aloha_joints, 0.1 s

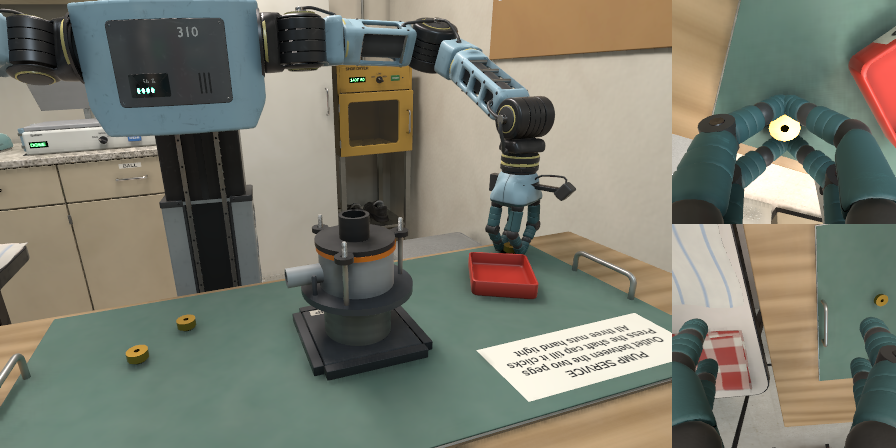R joints 111 54 -102 102 -77 92 138, 470 -233 243, 0 0 -100, 0 100 0, 112, tips 19 -66 131, 19 66 131, -19 66 131, -19 -66 131. L joints 91 101 -115 95 -92 65 -66, 315 564 22, 0 0 -100, 49 -87 0, 0, tips 19 4 130, 19 -3 130, -19 -4 129, -19 7 132. Torso joints 745. Base. Camera 966 146 322, -93 15 -33, 17 98 -4
[1.586, 1.771, -2.015, 1.666, -1.614, 1.142, -1.156, 0.00, 0.019, 0.004, 0.130, 0.019, -0.003, 0.130, -0.019, -0.004, 0.129, -0.019, 0.007, 0.132, 1.945, 0.935, -1.784, 1.789, -1.338, 1.613, 2.405, 1.00, 0.019, -0.066, 0.131, 0.019, 0.066, 0.131, -0.019, 0.066, 0.131, -0.019, -0.066, 0.131, 0.745, 0.000, 0.000, 0.000]

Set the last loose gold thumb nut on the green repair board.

[1.583, 1.767, -2.019, 1.665, -1.613, 1.136, -1.153, 0.15, 0.019, 0.018, 0.131, 0.019, -0.018, 0.131, -0.019, -0.017, 0.131, -0.019, 0.018, 0.131, 1.945, 0.935, -1.784, 1.788, -1.337, 1.614, 2.405, 1.00, 0.019, -0.066, 0.131, 0.019, 0.066, 0.131, -0.019, 0.066, 0.131, -0.019, -0.066, 0.131, 0.744, 0.000, 0.000, 0.000]
